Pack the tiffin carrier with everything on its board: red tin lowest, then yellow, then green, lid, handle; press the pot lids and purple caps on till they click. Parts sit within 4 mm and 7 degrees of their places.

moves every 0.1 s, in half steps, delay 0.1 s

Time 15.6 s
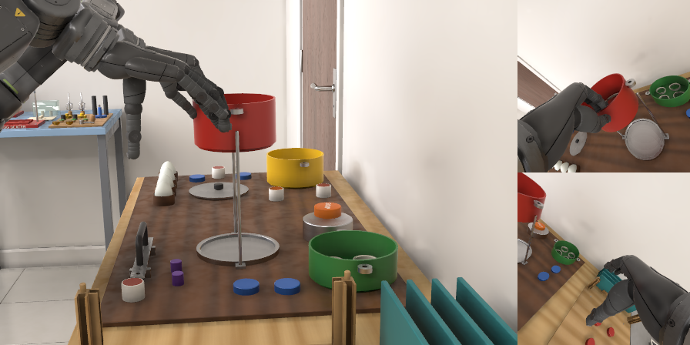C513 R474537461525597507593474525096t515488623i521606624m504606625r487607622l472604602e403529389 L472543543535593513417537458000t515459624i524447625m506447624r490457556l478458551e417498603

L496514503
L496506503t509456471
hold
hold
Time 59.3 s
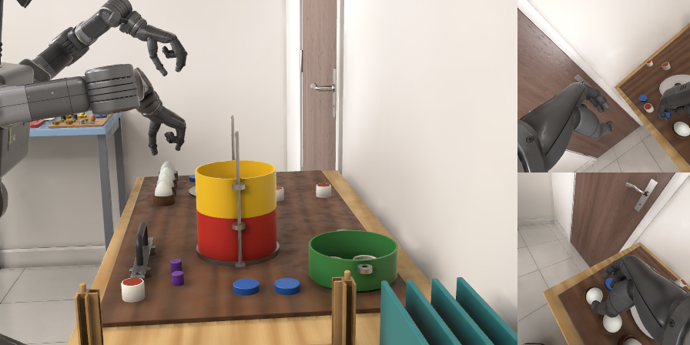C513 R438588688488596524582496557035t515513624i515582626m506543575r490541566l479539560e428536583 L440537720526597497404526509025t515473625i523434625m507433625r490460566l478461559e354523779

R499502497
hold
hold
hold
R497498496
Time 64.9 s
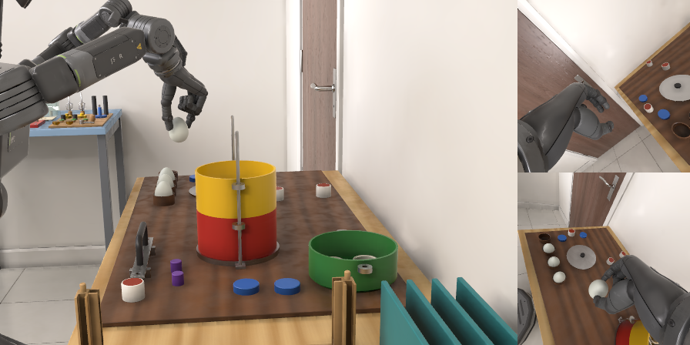C513 R460553596484598512572503570019t515523624i515571626m506544563r490542556l478542551e395533527 L440537720526597497404526509025t515473625i523434625m507433625r490460566l478461559e354523779

R525460393496496500500e489492492
R530464396496494500500e501488503
R541472400496494500500e512488515
R553484404497494501500e528488524
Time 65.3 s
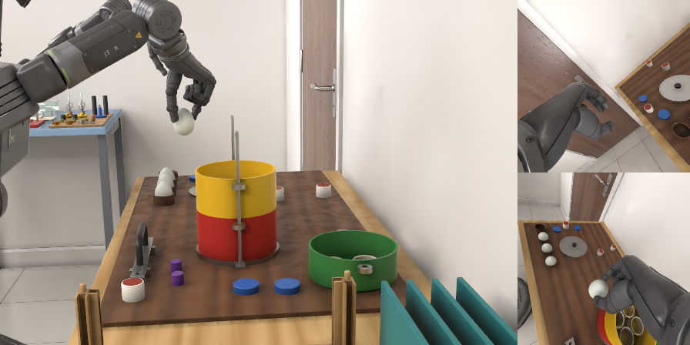C513 R465547577483598510569505572019t515523624i515571626m506544563r490542556l478542551e395531527 L440537720526597497404526509025t515473625i523434625m507433625r490460566l478461559e354523779

R563500414497494501500e540488535
R572522423496494500500e552492548
R561554444495494502500e546506542
R533586472e519528510
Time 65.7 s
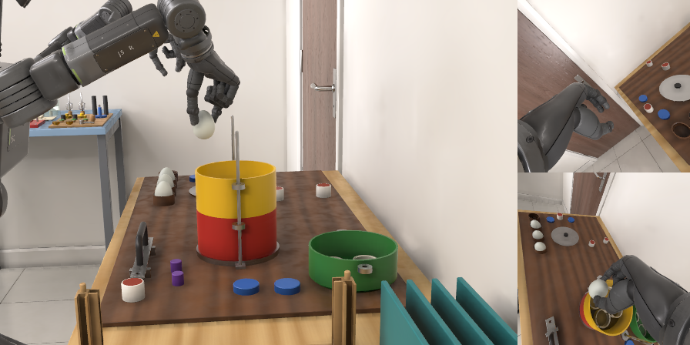C513 R480551558481598507566507575019t515523624i515571626m506544563r490542556l478542551e404530535 L440537720526597497404526509025t515473625i523434625m507433625r490460566l478461559e354523779

R511592492e496540486
R498574499498498499500e489534483
R497548501
R499526502
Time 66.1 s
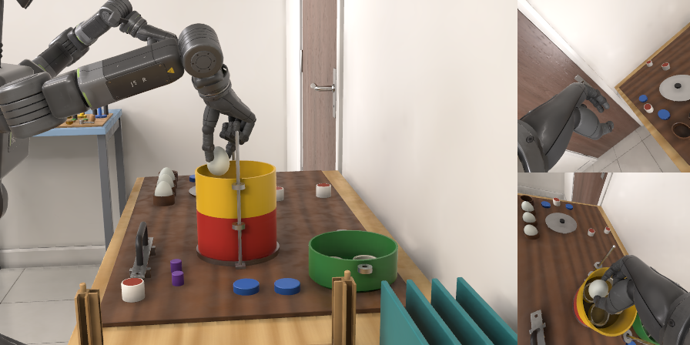C513 R481566557481598506565508576019t515523624i515571626m506544563r490542556l478542551e403537532 L440537720526597497404526509025t515473625i523434625m507433625r490460566l478461559e354523779

R499512502
hold
R497500501
hold
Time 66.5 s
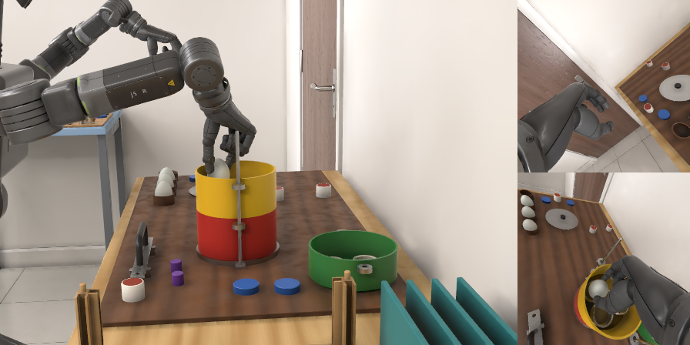C513 R481569557481598506565508576019t515523624i515571626m506544563r490542556l478542551e402538532 L440537720526597497404526509025t515473625i523434625m507433625r490460566l478461559e354523779

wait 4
R498496504
hold
hold
hold
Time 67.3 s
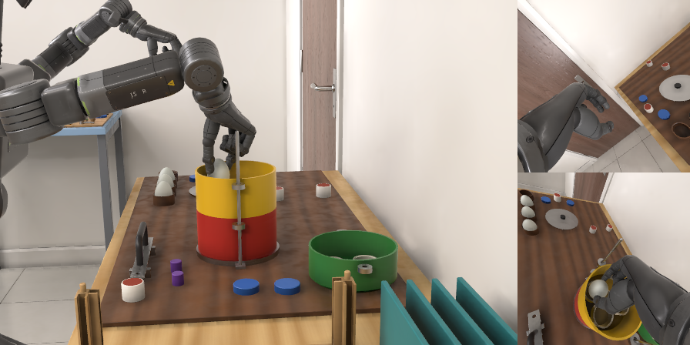C513 R481569557481598506565508576019t515523624i515571626m506544563r490542556l478542551e402538532 L440537720526597497404526509025t515473625i523434625m507433625r490460566l478461559e354523779

R497504505496500495500
R497512510495500493500
R498520508494500495500
R498524504
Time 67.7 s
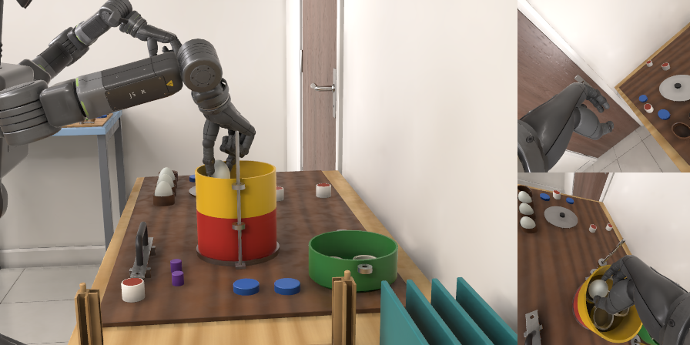C513 R481572559484599503565508576019t515523624i515571626m506544563r490542556l478542551e401539530 L440537720526597497404526509025t515473625i523434625m507433625r490460566l478461559e354523779

R499524502
R498520499
R498510499
R497504501
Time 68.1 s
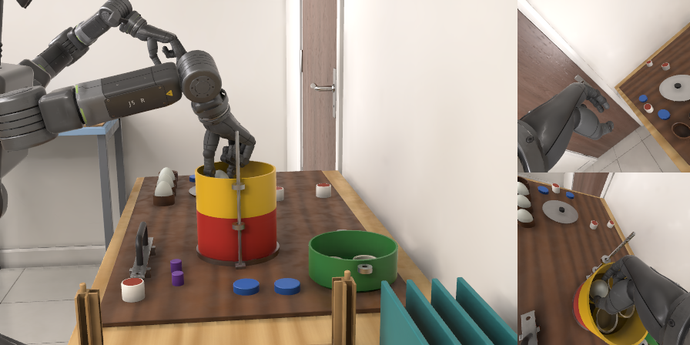C513 R482576558484599502565509575019t515523624i515570625m506544563r490542556l478542551e400541530 L440537720526597497404526509025t515473625i523434625m507433625r490460566l478461559e354523779

hold
Rt503511498m500501500r500501499
hold
hold
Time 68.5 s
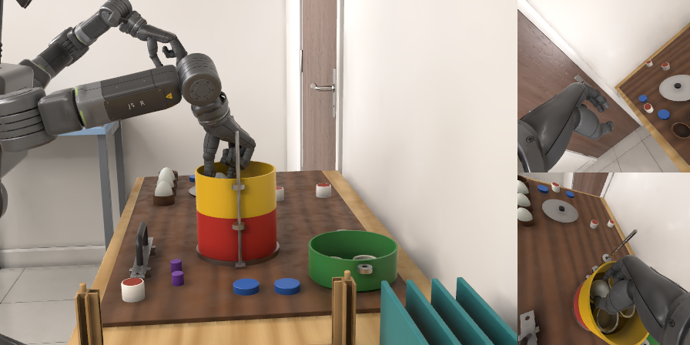C513 R482576558484599502565509575020t515523625i515570625m506545563r490543556l478542551e400541529 L440537720526597497404526509025t515473625i523434625m507433625r490460566l478461559e354523779

Rt501506499i501495499
Rt499500500i500501500m500499500r500499500
Rt499499500
Rt500499500i500502500
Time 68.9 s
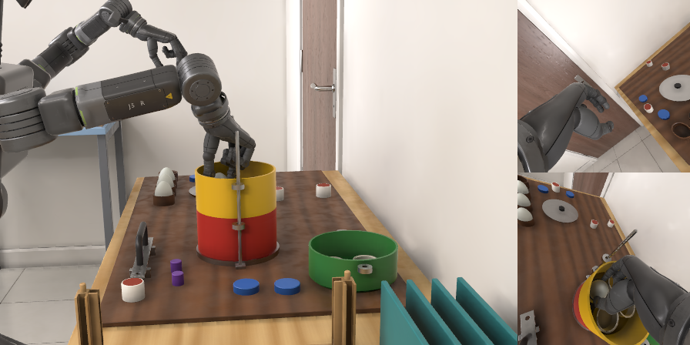C513 R482576559484599502565509575022t514521625i515572626m506544563r490542556l478542551e400541529 L440537720526597497404526509025t515473625i523434625m507433625r490460566l478461559e354523779

R499498502t500498500i500502500
Rt500498500i500503500
Rt501496500i500504500m500499504r500499502l500499503
Rm500499507r500499506
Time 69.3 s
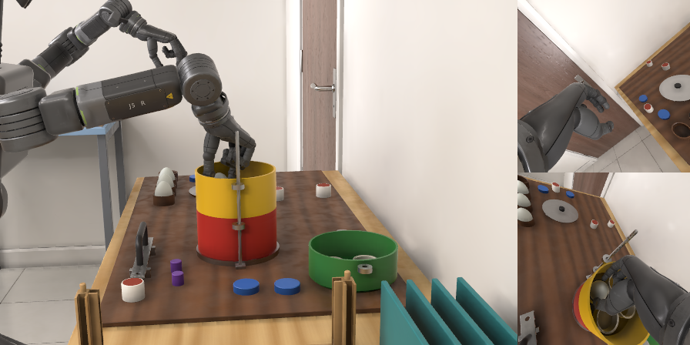C513 R482576559484599502565509575026t514518625i515575626m506544564r490541557l478541552e401541530 L440537720526597497404526509025t515473625i523434625m507433625r490460566l478461559e354523779

Rt501498500m500499507r500499505l501497504
Rm500500506l501499505
R498488499t500501500m500500504r500500502
R503468499m500501503r500500502
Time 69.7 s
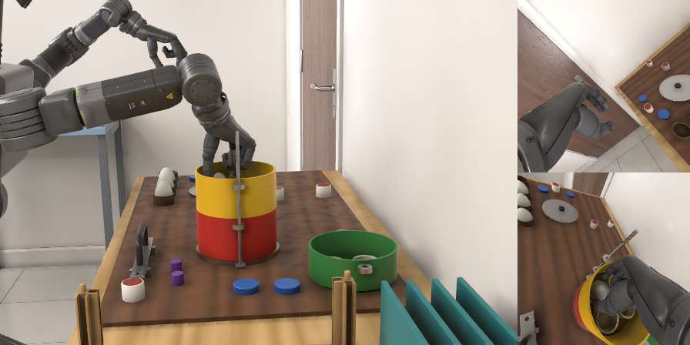C513 R482576559484599502565509575028t515517625i515577626m506543572r490540562l479539558e401541530 L440537720526597497404526509025t515473625i523434625m507433625r490460566l478461559e354523779

R501446498r500500502l500500502
R492432494r500500502
R468434483499500497500m500500501r500500502
R433450472500500496500r500500502e438488454
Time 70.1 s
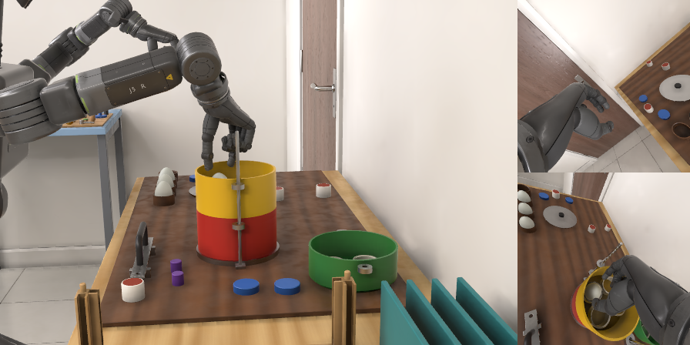C513 R478563556485599502565508575028t515518625i515577626m506544574r490540565l479539559e400537530 L440537720526597497404526509025t515473625i523434625m507433625r490460566l478461559e354523779

R413474490499500493500
R418496536499500493500
R437512582498500495500
R458518606500500496500
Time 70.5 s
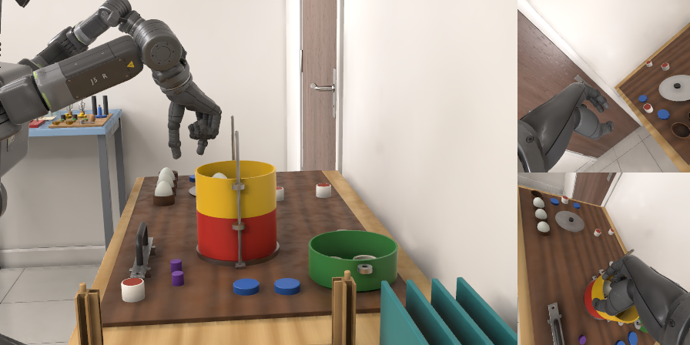C513 R464562562490600501566506575027t515518625i515577626m506544574r490540566l479539559e387538520 L440537720526597497404526509025t515473625i523434625m507433625r490460566l478461559e354523779

R469520615500500496500
R473522612500500496500e509498505
R472522614500498496500e519490512
R471520611501500494500
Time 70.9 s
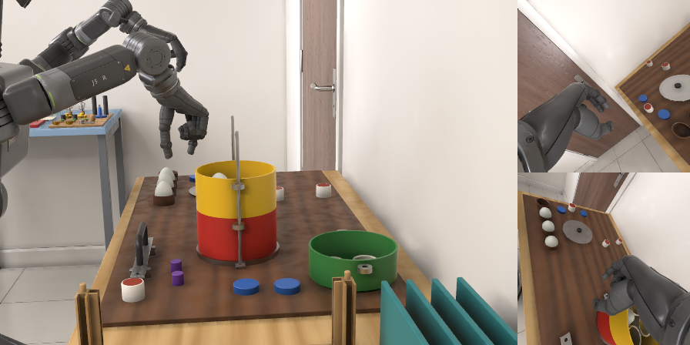C513 R459567586493600501566504575027t515518625i515577626m506544574r490540566l479539559e388538521 L440537720526597497404526509025t515473625i523434625m507433625r490460566l478461559e354523779

R473520612501500494500
R471524611499500493500
R472522614
R473522612500500496500e551490540
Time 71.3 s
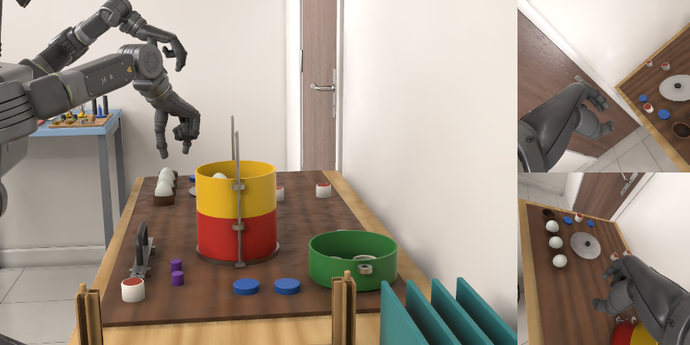C513 R454572609498600500566502575027t515518625i515577626m506544574r490540566l479539560e396537527 L440537720526597497404526509025t515473625i523434625m507433625r490460566l478461559e354523779

R473522612501500494500e554484549
R472520609499500493500
R472520609499500493500
R471522611
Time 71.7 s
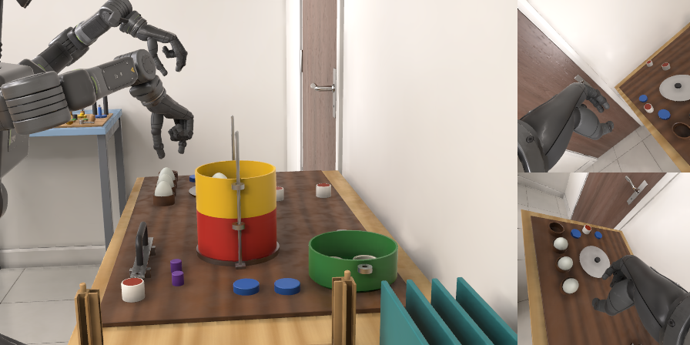C513 R448577635502600499566499576027t515518625i515577626m506544574r490540566l479539559e408534539 L440537720526597497404526509025t515473625i523434625m507433625r490460566l478461559e354523779

R471522611500500496500e560492584
R472522609501500494500e554486594
R474522610499498493500
R473522608499498493500
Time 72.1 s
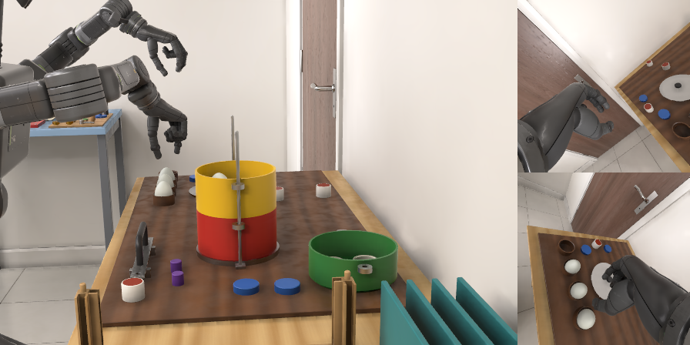C513 R443582655505600499565498576027t515518625i515577626m506544574r490540566l479539559e420532558 L440537720526597497404526509025t515473625i523434625m507433625r490460566l478461559e354523779

R476524593501500494500
R483522566
R489520537
R494514511
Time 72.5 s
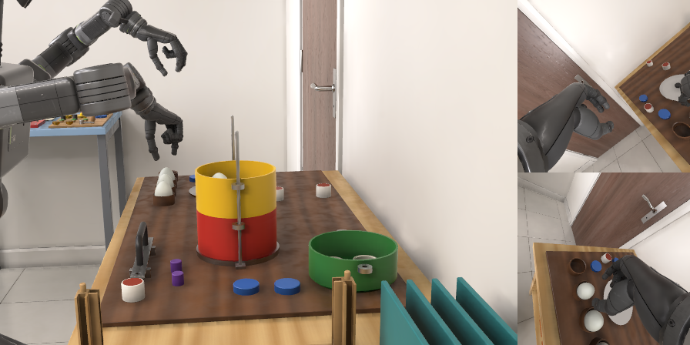C513 R440587670508600499565496576027t515518625i515577626m506544574r490540566l479539560e426535573 L440537721526597497404526509025t515473625i523434625m507433625r490460566l478461559e354523779

R498510499
hold
hold
R498498499
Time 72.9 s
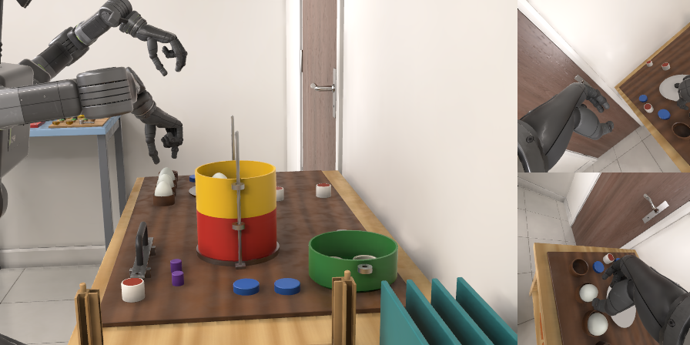C513 R440588671508600499565496576027t515518625i515577626m506544574r490540566l479539559e426536573 L440537720526597497404526509025t515473625i523434625m507433625r490460566l478461559e354523779

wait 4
R497498496
R498498495
hold
hold
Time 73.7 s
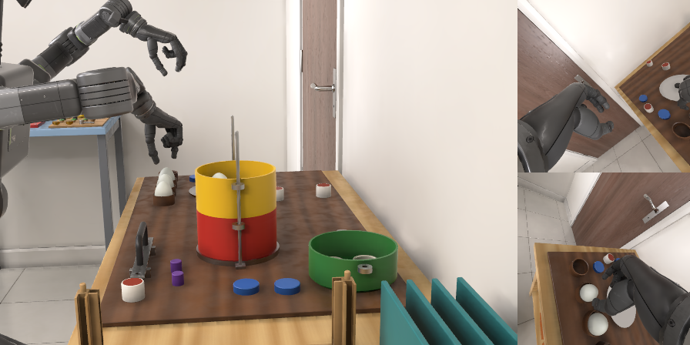C513 R440589670508600499565496576027t515518625i515577626m506544574r490540566l479539559e426536573 L440537721526597497404526509025t515473625i523434625m507433625r490460566l478461559e354523779

hold
R497508496496500495500t500495500i500505500
R497518496495500493500
R497532496497498494500e502506513
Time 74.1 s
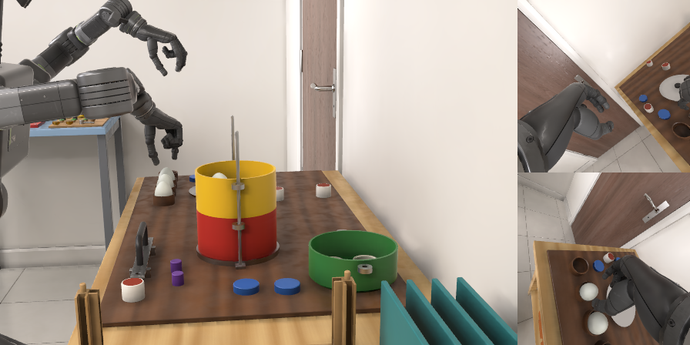C513 R440591670511599497565496576033t515514625i515581626m506544574r490540566l479539559e426536574 L440537721526597497404526509025t515473625i523434625m507433625r490460566l478461559e354523779

R499540497i500501500e503516506
R497540496498500499500
R496532498
R498516499
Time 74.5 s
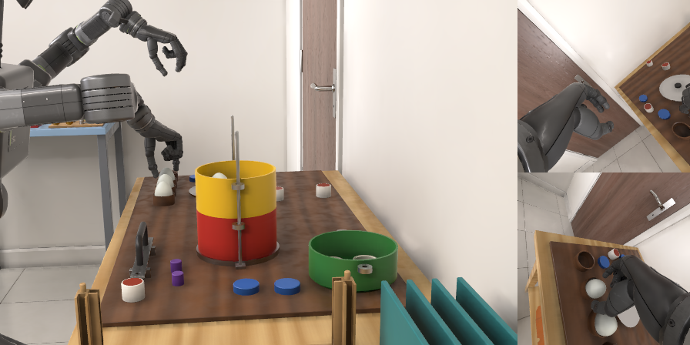C513 R440599670512599495564496576035t515513625i515581626m506544574r490540566l479539559e427540574 L440537721526597497404526509025t515473625i523434625m507433625r490460566l478461559e354523779

R498508499
hold
hold
hold
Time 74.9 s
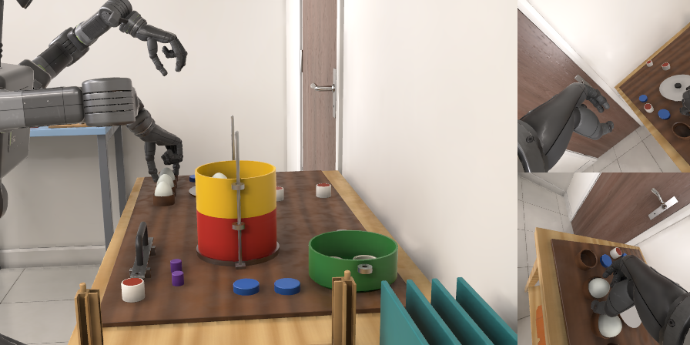C513 R440600670512599496564496576035t515513625i515581626m506544574r490540566l479539559e427541575 L440537721526597497404526509025t515473625i523434625m507433625r490460566l478461559e354523779

Rt500505500i500495500
hold
Rt500505500i500495500
Rt500505500i500495500
Ri500494500
Rt500504500i500494500
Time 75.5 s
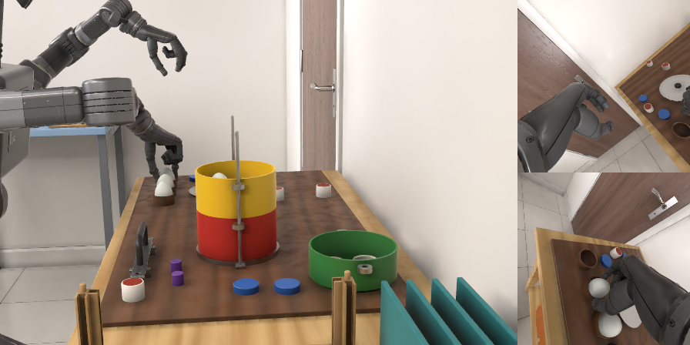C513 R440600670512599496564496576025t515519625i515575626m506544574r490540566l479539559e427541575 L440537721526597497404526509025t515473625i523434625m507433625r490460566l478461559e354523779

Rt500505500i500499500
Rt500505500
Rt500505500
Rt500503499i500493499
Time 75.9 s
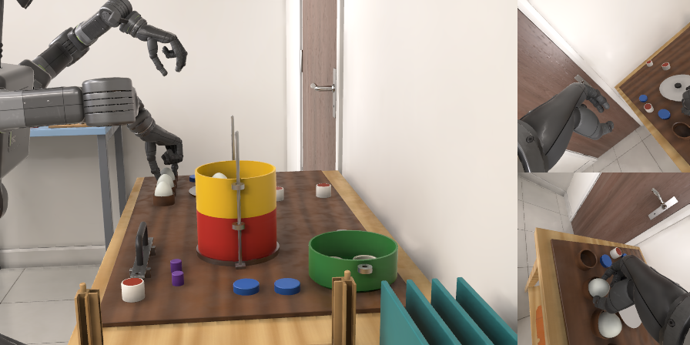C513 R440600670512599496564496576020t515524625i515574626m506544574r490540566l479539559e427541575 L440537721526597497404526509025t515473625i523434625m507433625r490460566l478461559e354523779

Rt500506498i501488498m500500498r500500498l500500498
Rt501510497i502484497m500500497r500500497
R499488497i502486497m500500497l501500497
R497470496t500511497m500500497r500500497
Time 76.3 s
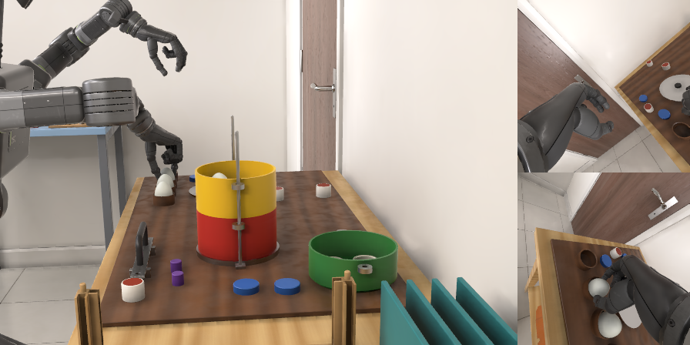C513 R440599670512599495564496576018t516524624i515572626m506544572r490540563l479539557e427540575 L440537721526597497404526509025t515473625i523434625m507433625r490460566l478461559e354523779

R500446491500504500500t500511498i501487497m500500497r500500497l501501498
R503428481500508500500m500500497l501500498
R509428462500518500500m500500497r500500497l500500498e486454475
R514440439499528502500e482458461
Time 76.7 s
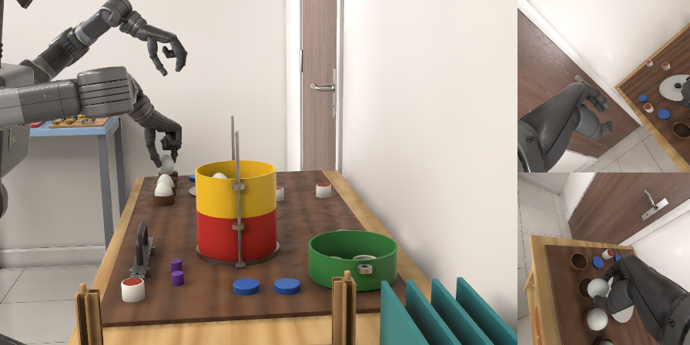C513 R441587666511599495569496572019t515524624i515571625m506544568r490540560l479540555e425533571 L440537721526597497404526509025t515473625i523434625m507433625r490460566l478461559e354523779

R520450420499534502500t501512497m500500497r500501497l500500498e477466449
R523454404499538502500e472474438
R525452396497538501500m500500497l500501498e467476433
R526452394497536501500e463476433
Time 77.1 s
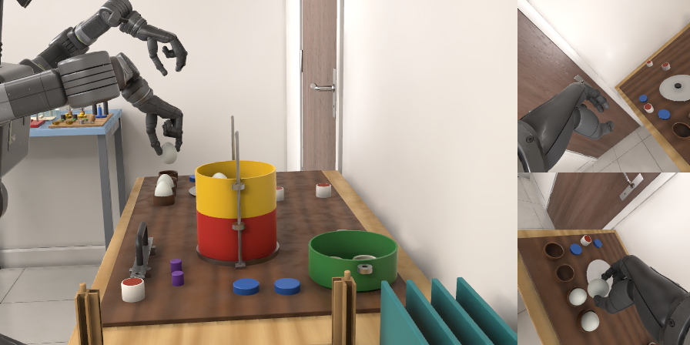C513 R446578648508599492585497552019t515524624i515571625m506544565r490541557l479540553e419527559 L440537720526597497404526509025t515473625i523434625m507433625r490460566l478461559e354523779

R526450394497536501500m500501498r499501499
R525452396497536501500
R526452394496536503500l500501499
R526452394496536503500r500501499
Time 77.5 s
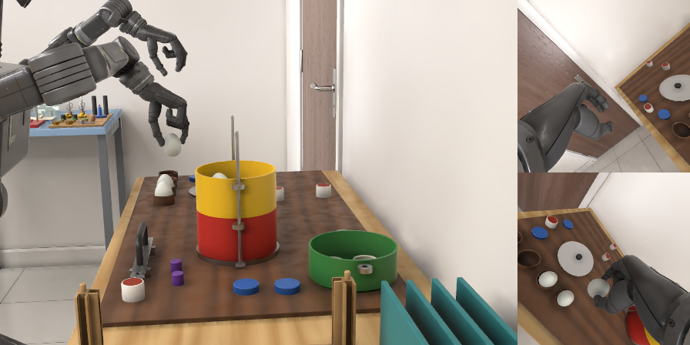C513 R451568626505599488596499529019t515524624i515571625m506545563r490542557l478541552e411524546 L440537720526597497404526509025t515473625i523434625m507433625r490460566l478461559e354523779

R526452394497538501500e460486456
R526452394497536501500e457484457
R528450395497536501500
R525452396497536501500
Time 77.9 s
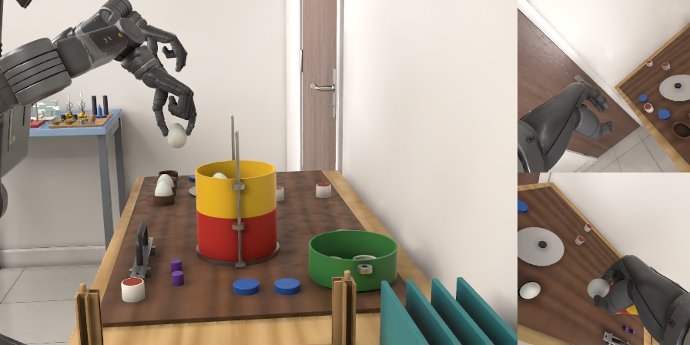C513 R457559604500599486600500503019t515524624i515571625m506545563r490542556l478542551e403522537 L440537720526597497404526509025t515473625i523434625m507433625r490460566l478461559e354523779

R526452394497536501500
R528454395497536501500
R531458394497538501500
R533472393497538501500e481496485
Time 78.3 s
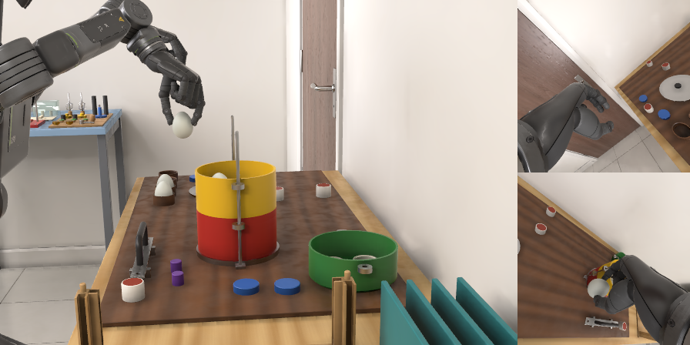C513 R464549580495599486596501474019t515524624i515571625m506545563r490542556l478542551e397522532 L440537720526597497404526509025t515473625i523434625m507433625r490460566l478461559e354523779

R541488393497538501500
R546504395497538501500
R551522398497540501500
R555536405496538500500
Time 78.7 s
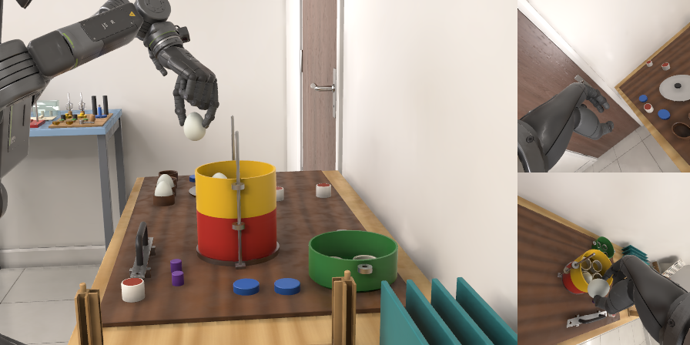C513 R472550561490599487587502451019t515524624i515571625m506545563r490542556l478542551e396523531 L440537720526597497404526509025t515473625i523434625m507433625r490460566l478461559e354523779

R552548414496534500500e516512508
R546562425497532501500
R533564445498524499500
R518560474
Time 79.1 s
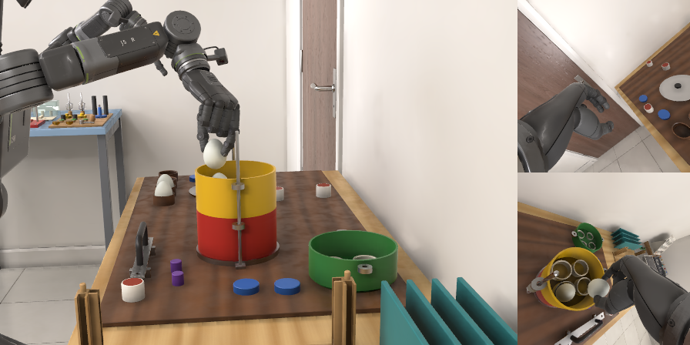C513 R482562545486598488574502433019t515524624i515571625m506545563r490542556l478542551e400527532 L440537720526597497404526509025t515473625i523434625m507433625r490460566l478461559e354523779

R506542492
R500526500
R497512501
hold
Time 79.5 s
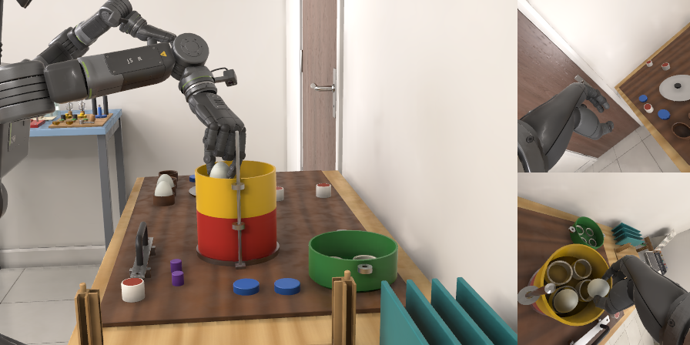C513 R483569544487598488574501432019t515524624i515571625m506545563r490542556l478542551e400530531 L440537720526597497404526509025t515473625i523434625m507433625r490460566l478461559e354523779

hold
R497498501
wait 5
R498496504
hold
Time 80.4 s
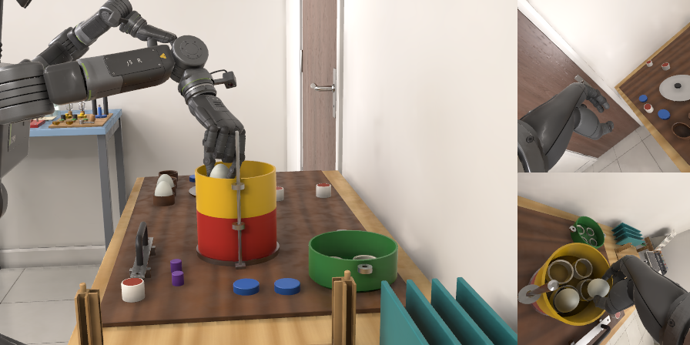C513 R482569544487598488574501432019t515524624i515571625m506545563r490542556l478542551e400530531 L440537720526597497404526509025t515473625i523434625m507433625r490460566l478461559e354523779

hold
hold
R500508500499500502500
R500520500498500504500
R500526500
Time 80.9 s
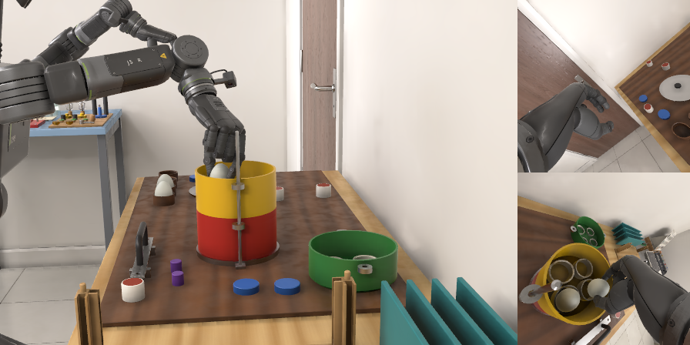C513 R483570544486598487574502432019t515524624i515571625m506545563r490542556l478542551e401531532 L440537720526597497404526509025t515473625i523434625m507433625r490460566l478461559e354523779

R499526502
R497522501
R497518501
R498510499
